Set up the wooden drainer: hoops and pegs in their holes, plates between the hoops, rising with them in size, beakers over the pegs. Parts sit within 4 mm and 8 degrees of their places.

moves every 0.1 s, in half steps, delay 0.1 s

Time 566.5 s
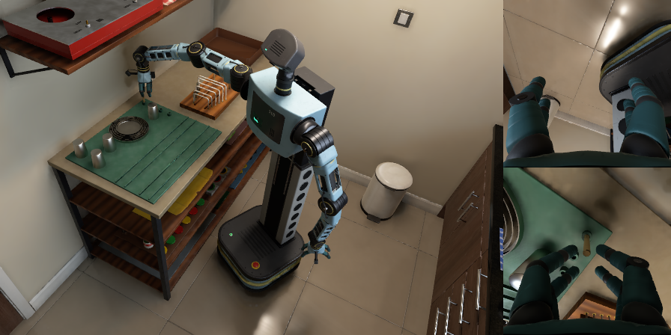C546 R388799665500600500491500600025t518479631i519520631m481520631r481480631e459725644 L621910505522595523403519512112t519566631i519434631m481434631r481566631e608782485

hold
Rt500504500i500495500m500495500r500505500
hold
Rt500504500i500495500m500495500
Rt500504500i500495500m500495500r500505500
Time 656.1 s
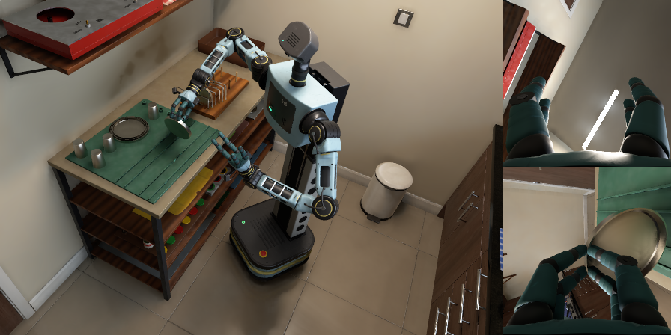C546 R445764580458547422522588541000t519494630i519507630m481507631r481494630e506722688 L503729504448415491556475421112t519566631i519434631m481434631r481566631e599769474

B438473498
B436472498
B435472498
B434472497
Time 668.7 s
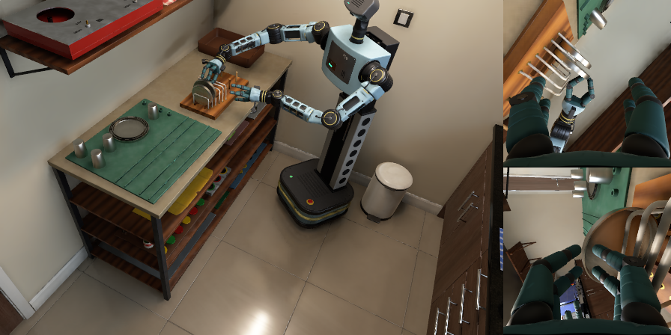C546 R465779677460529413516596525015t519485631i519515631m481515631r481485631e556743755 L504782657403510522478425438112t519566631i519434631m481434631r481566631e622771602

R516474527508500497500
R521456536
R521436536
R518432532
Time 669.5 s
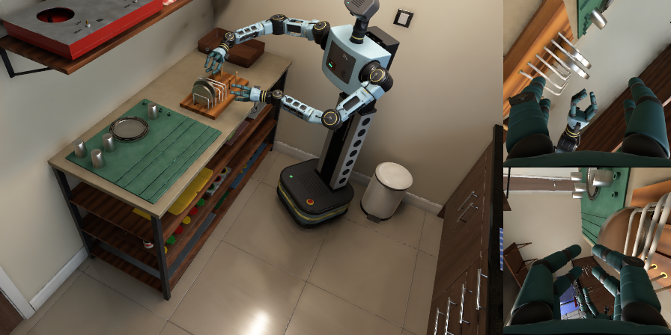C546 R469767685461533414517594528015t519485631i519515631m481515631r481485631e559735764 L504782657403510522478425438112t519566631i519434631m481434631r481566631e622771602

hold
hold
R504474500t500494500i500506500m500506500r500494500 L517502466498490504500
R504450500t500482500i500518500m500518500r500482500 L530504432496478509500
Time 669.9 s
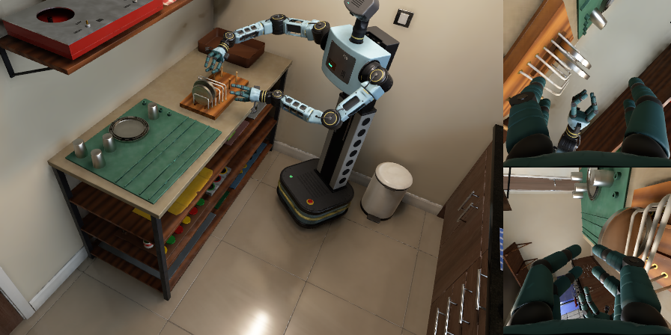C546 R469766685461533414517594528017t519483631i519516631m481516631r481484631e560735764 L504782656403509521479425438112t519566631i519434631m481434631r481566631e623772602

R505424498t500471500i500529500m500529500r500471500 L546502402494468513500
R505412498t500465500i500536500m500536500r500464500 L556494389494464517500
R503420499i500527499 L567484385495462522500e570534470
R502440501 L572478388494464524500
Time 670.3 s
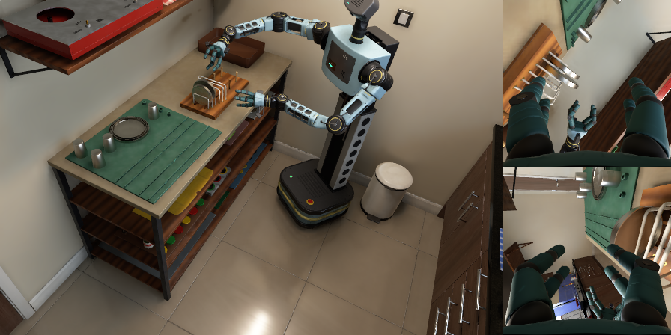C546 R469755685461533414517594528081t519450632i519547633m481547632r481453632e560730766 L511782641400503505494422438112t519566631i519434631m481434631r481566631e633778597

R503464499 L580470395494464528500
Rt500499500 L584462400495466531500
L591454409496468533500
L597446416497470536500
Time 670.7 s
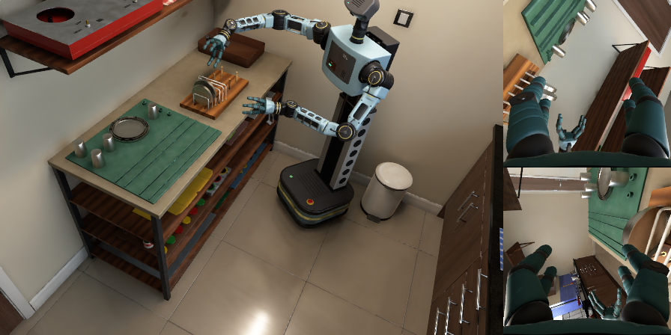C546 R469749685461533414517594528098t519442631i519557631m481557631r481443631e560729766 L525776621402486484521421442112t519566631i519434631m481434631r481566631e646781592

L601442427499474537500
R503498499 L605438433498476539500
L605434442499480541500
L608432450499482541500
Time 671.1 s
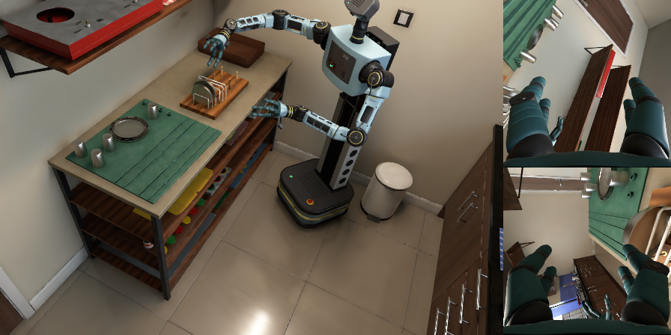C546 R469749685461533414517594528098t519442631i519557631m481557631r481443631e560729766 L539767610409470472541426446112t519566631i519434631m481434631r481566631e657782586

L611430458498484543500
L613428463498486543500
L614428470500490544500e550480467
L614428476500492544500e548476467
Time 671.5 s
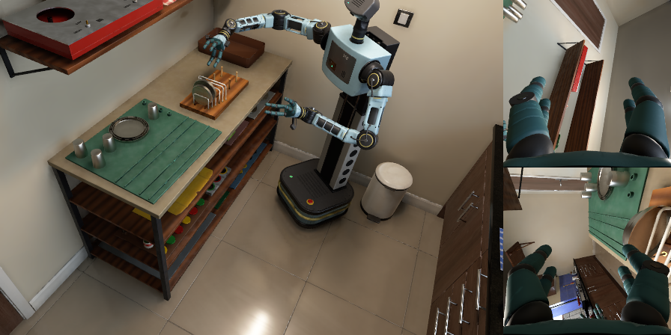C546 R469749685461533414517594528098t519442631i519557631m481557631r481443631e560729766 L557755602420450465561438450112t519566631i519434631m481434631r481566631e668780581

L605434481500494539500
L589446487500496535500
L561464492500498524500
hold
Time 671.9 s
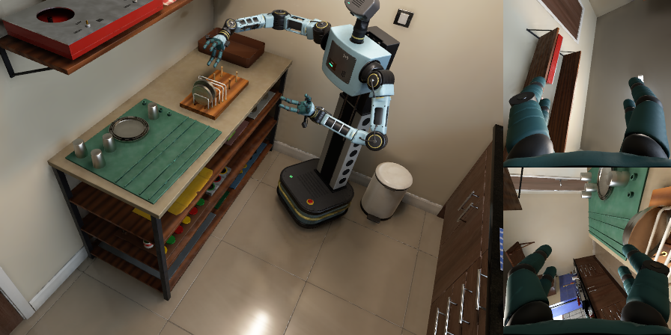C546 R469749685461533414517594528098t519442631i519557631m481557631r481443631e560729766 L574745599433436463573452452112t519566631i519434631m481434631r481566631e674776576

hold
hold
hold
hold
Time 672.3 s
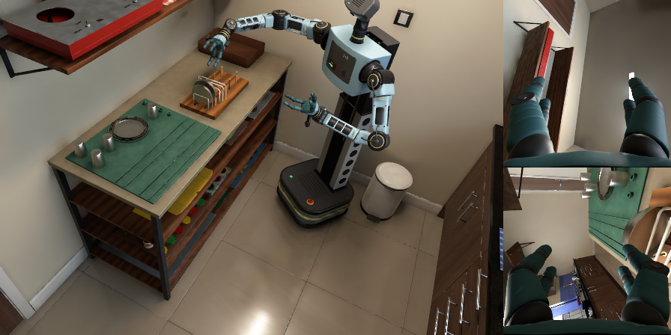C546 R469749685461533414517594528098t519442631i519557631m481557631r481443631e560729766 L576744599436433462575455452112t519566631i519434631m481434631r481566631e674776576

L504498500
hold
B504502500
B511505500
B517508500
B522511501
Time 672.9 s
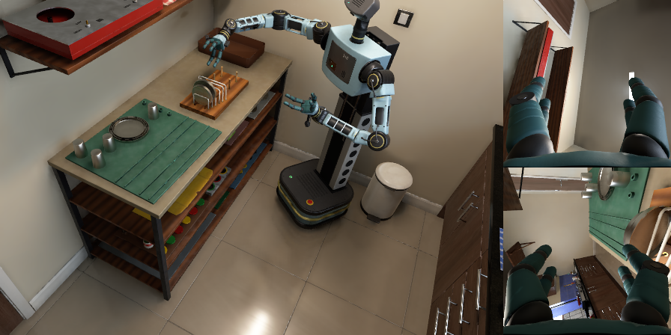C546 R467749683461532414517595528098t519442631i519557631m481557631r481443631e557729762 L575743597436433463575455452112t519566631i519434631m481434631r481566631e672776573

B527513501
B532515501
B536518501
B541520501
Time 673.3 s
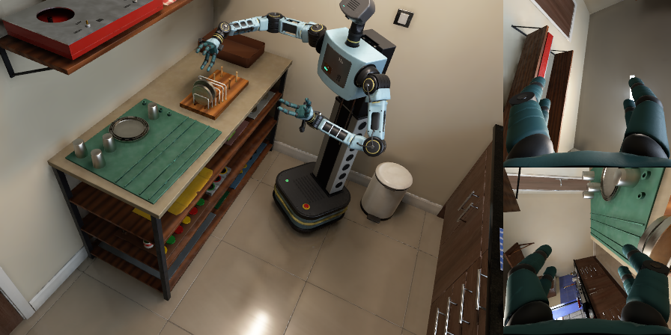C546 R457749669461533414517594528098t519442631i519557631m481557631r481443631e548729750 L565743583436433462575455453112t519566631i519434631m481434631r481566631e663776561

B545521501
B548523501
B551525501
B555527501
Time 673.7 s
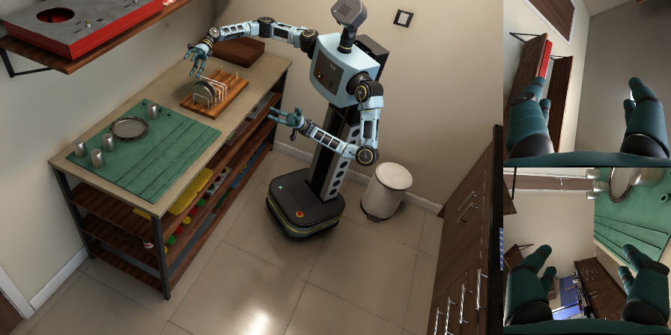C546 R445749652461533414517594528098t519442631i519557631m481557631r481443631e533729731 L553743567436433462576455453112t519566631i519434631m481434631r481566631e649776542

B557528501
B559528502
B560529502
B561529501
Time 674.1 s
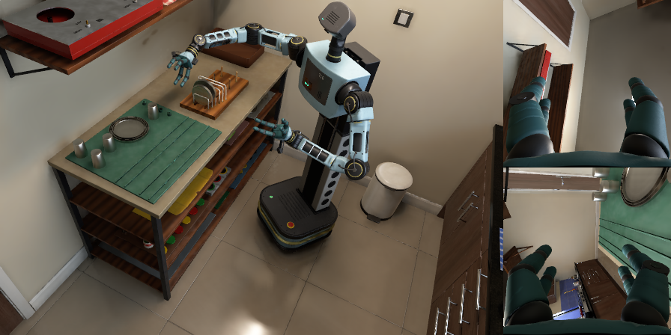C546 R426749625462533414517594528098t519442631i519557631m481557631r481443631e516729707 L534743541436433462576455453112t519566631i519434631m481434631r481566631e633776519

B561529501
B561529502
B560530502
B559529501
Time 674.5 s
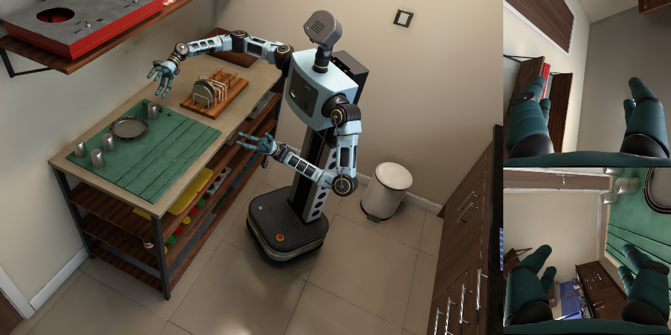C546 R408749601462533413517594528098t519442631i519557631m481557631r481443631e498729683 L517743517436433461576455453112t519566631i519434631m481434631r481566631e616776495

B558528501
B556527501
B553525501
B549524501
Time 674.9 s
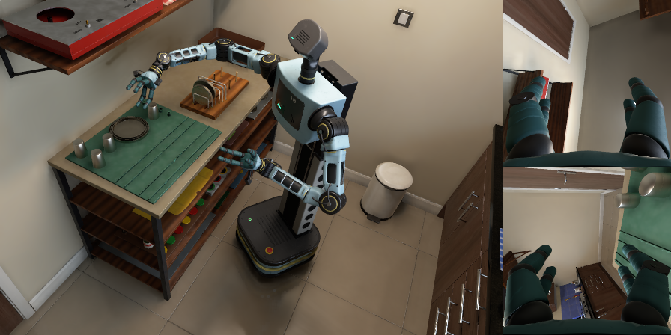C546 R394749580462533413517594528098t519442631i519557631m481557631r481443631e482729661 L503744496437433461576455454112t519566631i519434631m481434631r481566631e600776473

B546522502
B542520501
B538518501
B533517501
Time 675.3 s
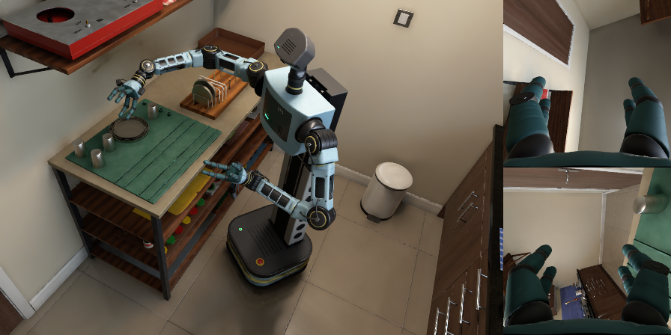C546 R382749562463533413516594529098t519442631i519557631m481557631r481443631e469729644 L490744479437433461576455454112t519566631i519434631m481434631r481566631e588776456

B529514501
B524511500
B518509500
B512506500
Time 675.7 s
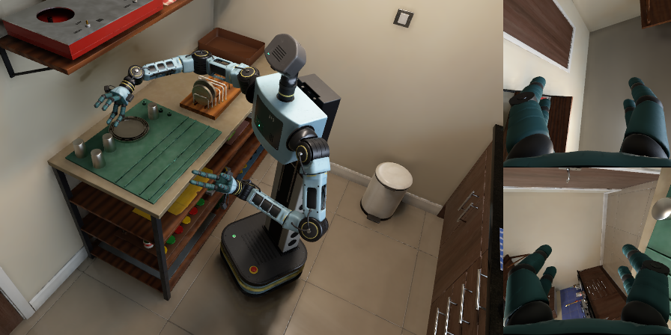C546 R374749551463533413516594529098t519442631i519557631m481557631r481443631e462729634 L483744467437433461576455454112t519566631i519434631m481434631r481566631e582776447

B507503500
hold
hold
hold
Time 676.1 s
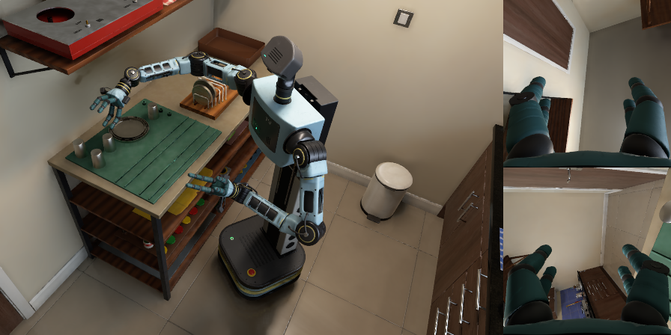C546 R372749549463533413516594528098t519442631i519557631m481557631r481443631e461729632 L481743465437433461576455454112t519566631i519434631m481434631r481566631e580776445

hold
hold
R503510517512498497500
R503520539522496495500
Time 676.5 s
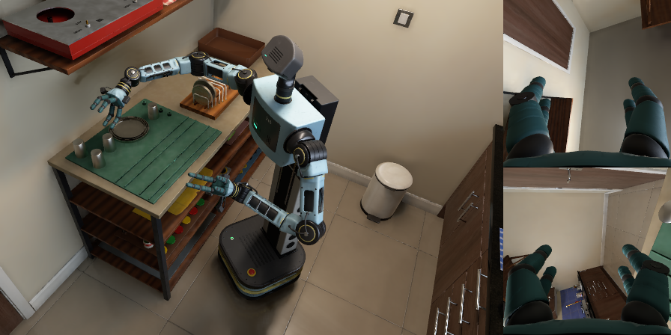C546 R372749549463533413516594529098t519442631i519557631m481557631r481443631e461729632 L481743466437433461576455454112t519566631i519434631m481434631r481566631e580776445

R504530562535494492500
R506536571543492489500
R506540576545490488500
R505542578548490487500
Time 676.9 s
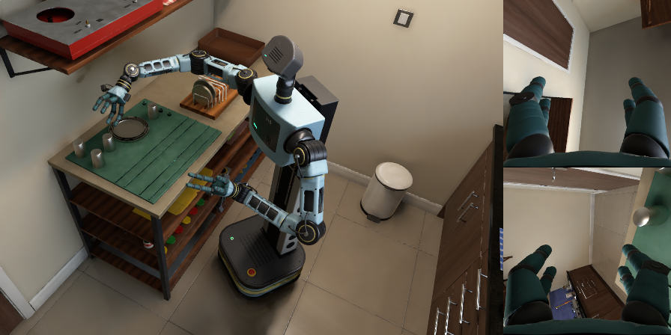C546 R373755559468551420519586547099t519443631i519557631m481557631r481443631e461727632 L481743466437433461576455454112t519566631i519434631m481434631r481566631e580776445

R505544578548490487500
R505544578548490487500
R505542578548490487500
R505542578550490488500
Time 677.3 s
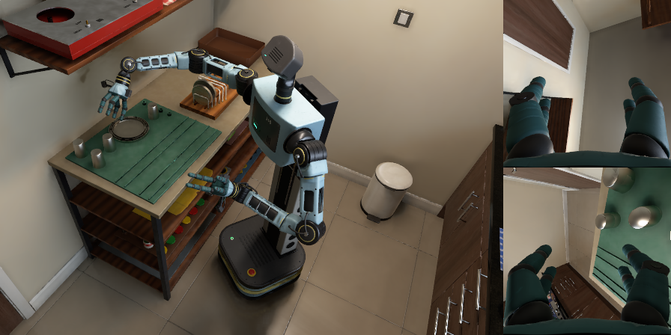C546 R374764574478574437522567571099t519443631i519557631m481557631r481443631e459725630 L481743466437433461576455454112t519566631i519434631m481434631r481566631e580776445

R505544578550490488500
R506544576550490488500
R506544576550490488500
R506544576548490487500
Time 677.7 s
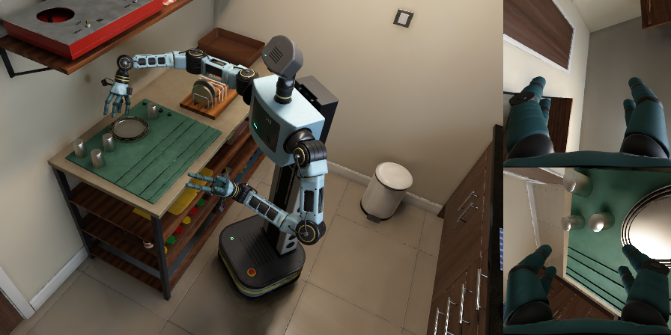C546 R374771586486589456521546586099t519443631i519557631m481557631r481443631e457724626 L481743466437433461576455454112t519566631i519434631m481434631r481566631e580776445

R506544576548490487500
R506546576548490487500
R505546573547490489500
R505548569545490490500
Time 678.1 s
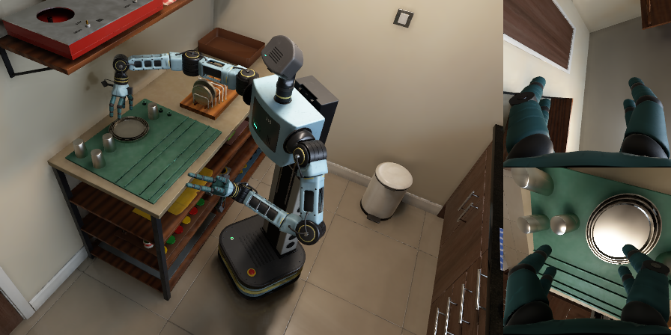C546 R375779599495598480519520596099t519443631i519557631m481557631r481443631e454724620 L481743466437433461576455454112t519566631i519434631m481434631r481566631e580776445

R505556551535492492500
R504564533524496496500
R504562515
R504552506
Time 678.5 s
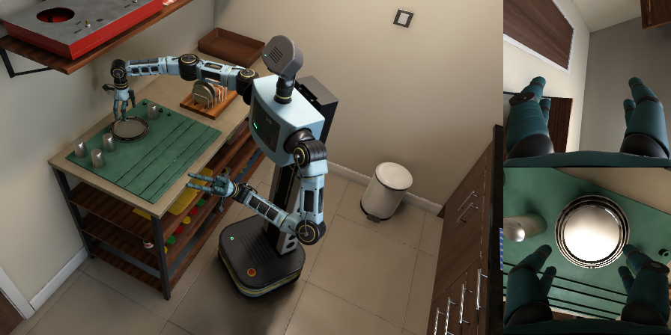C546 R376790608500600499516501599099t519443631i519557631m481557631r481443631e452727615 L481743466437433461576455454112t519566631i519434631m481434631r481566631e580776445

R504532502
hold
R504504497
hold
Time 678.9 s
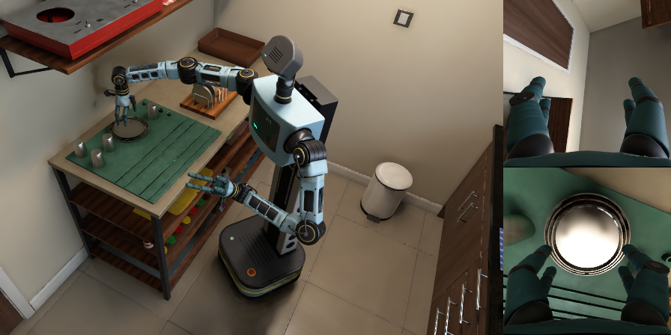C546 R376795608500600500516500599099t519443631i519557631m481557631r481443631e452729614 L481743466437433461576455454112t519566631i519434631m481434631r481566631e580776445

hold
hold
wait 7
B503500500
B512501500
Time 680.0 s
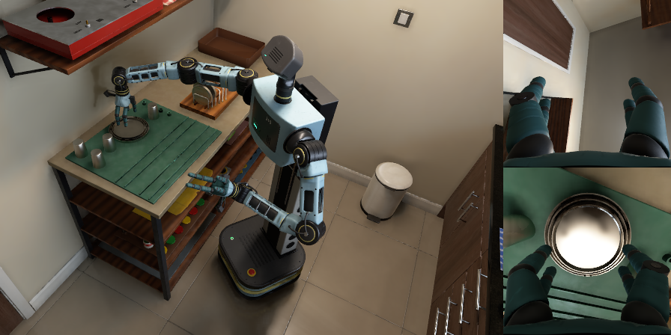C546 R376795608500600500516500599099t519443631i519557631m481557631r481443631e451729614 L481743466437433461576455454112t519566631i519434631m481434631r481566631e580776445

B522501500
R496502494 B523501500
B514501500
hold
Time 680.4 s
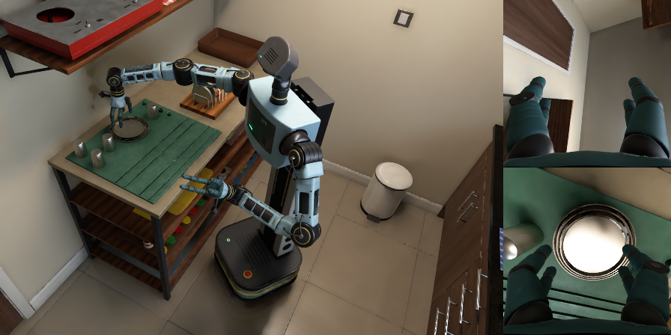C546 R368795603500600500516500599099t519443631i519557631m481557631r481443631e444729609 L473744461436433461576454454112t519566631i519434631m481434631r481566631e573776441

hold
hold
hold
hold
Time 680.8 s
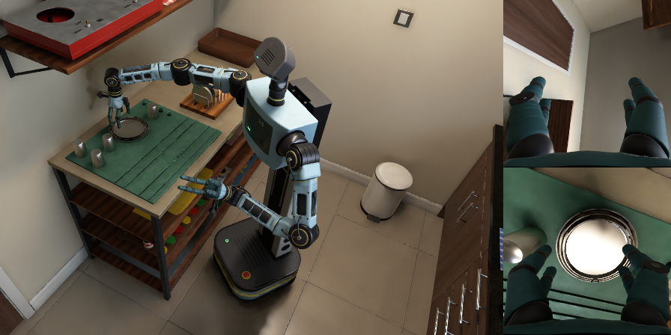C546 R369794604499600499516501599099t519443631i519557631m481557631r481443631e445729610 L476743462437433461577455454112t519566631i519434631m481434631r481566631e573776441

hold
hold
hold
hold
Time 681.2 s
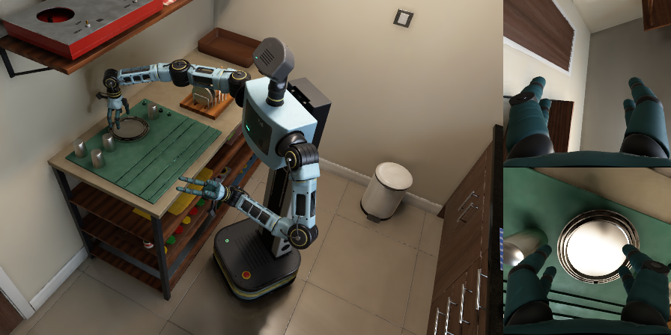C546 R368795603500600500516500599099t519443631i519557631m481557631r481443631e444729610 L474744461437433461576455454112t519566631i519434631m481434631r481566631e573776441

hold
hold
R516478508
R532460517
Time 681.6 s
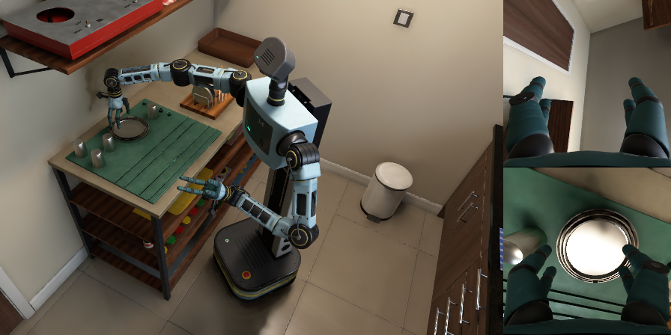C546 R369794604500600500516500599099t519443631i519557631m481557631r481443631e445728611 L474744461437433461576455454112t519566631i519434631m481434631r481566631e573776441

R543452525
R545460526
R533492518
R518524509
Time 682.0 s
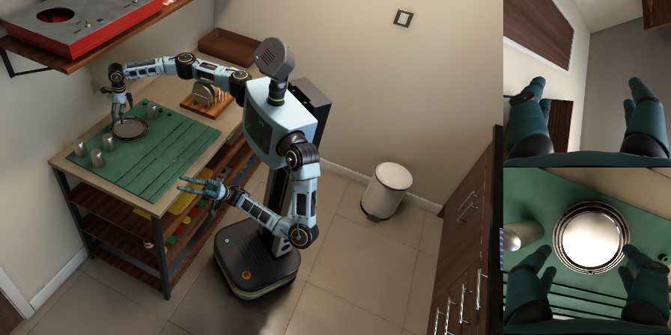C546 R374788608499600500516500599099t519443631i519557631m481557631r481443631e450725622 L474743461437433461576455454112t519566631i519434631m481434631r481566631e573776441

R507538503501500498500
R504536500
R504522500
hold
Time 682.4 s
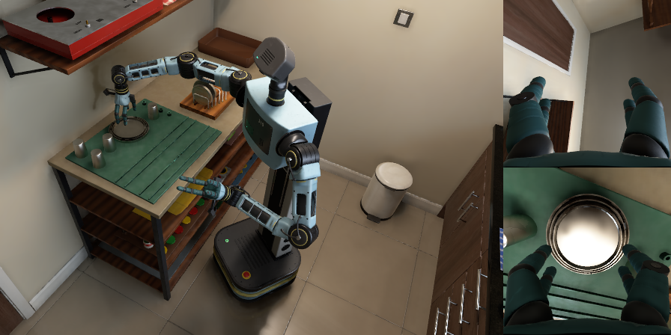C546 R375794608500600500516500599099t519443631i519557631m481557631r481443631e450727622 L474743461437433461576455454112t519566631i519434631m481434631r481566631e573776441

hold
hold
hold
hold
hold
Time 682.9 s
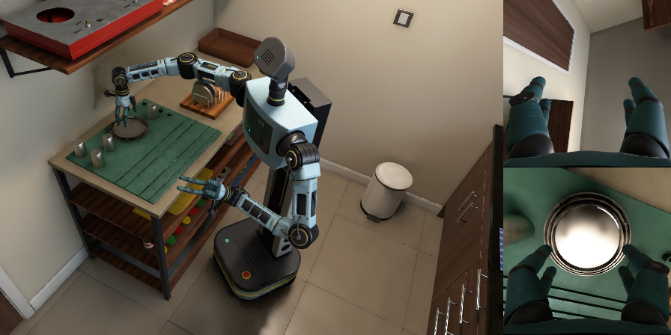C546 R376795608500600500516500599099t519443631i519557631m481557631r481443631e450727622 L474743461437433461576455454112t519566631i519434631m481434631r481566631e573776441

hold
R504528502
R503558504
R503578504
R502578501499500502500
R504562502
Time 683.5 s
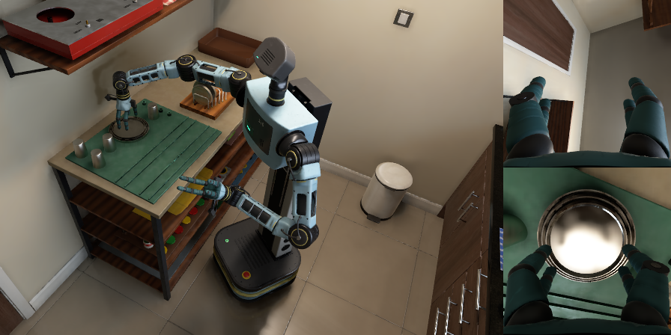C546 R376806609500600500516500599099t519443631i519557631m481557631r481443631e449731619 L474743461437433461576455454112t519566631i519434631m481434631r481566631e573776441

R504542500
R504522502
hold
R503502499
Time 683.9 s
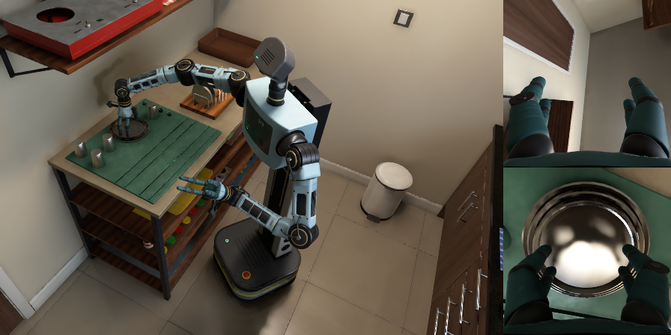C546 R376811609500600500516500599099t519443631i519557631m481557631r481443631e449734618 L474743461437433461576455454112t519566631i519434631m481434631r481566631e573776441

hold
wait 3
R503498499
R503500499
R503502499
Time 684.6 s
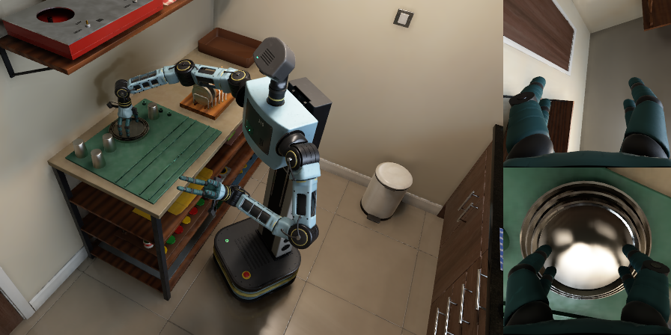C546 R376812609500600500516500599099t519443631i519557631m481557631r481443631e449734618 L474743461437433461576455454112t519566631i519434631m481434631r481566631e573776441

R503502499
R503502499
R503502499
R503502499
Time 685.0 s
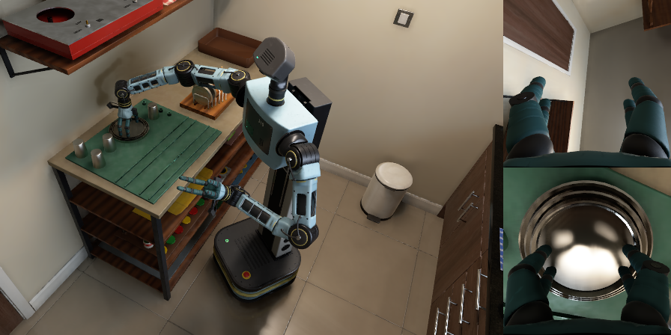C546 R376813609500600500516500599099t519443631i519557631m481557631r481443631e449734618 L474743461437433461576455454112t519566631i519434631m481434631r481566631e573776441

R503502499
R503504499
R503498499
hold
Rt500501499r500500499
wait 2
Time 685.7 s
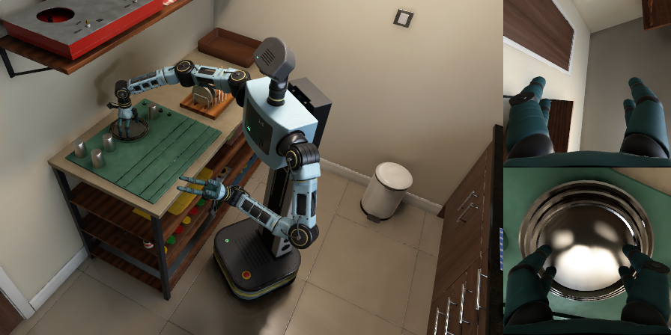C546 R376813609500600500516500599098t519444630i519557631m481557631r481443631e449734617 L474743461437433461576455454112t519566631i519434631m481434631r481566631e573776441

hold
Rt500495501i500501501m500501501r500501502
Rt500497502i500499502m500499502
Rt500496501i500496503m500496503
Rt500494499m500497502
Rt500493498i500499501m500499501r500500501
